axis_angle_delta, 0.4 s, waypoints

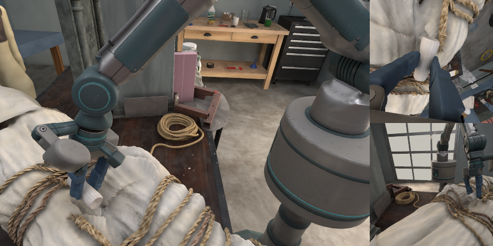R 373 637 243, 8 31 -95, -6 95 31, 26. Camera -6 727 674, 53 -62 -58, -72 -69 6

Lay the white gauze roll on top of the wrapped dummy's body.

position: 0.1 0.5 -2.2; rotation: 0.94 -0.32 -0.06 0.2; gripper: 2.6
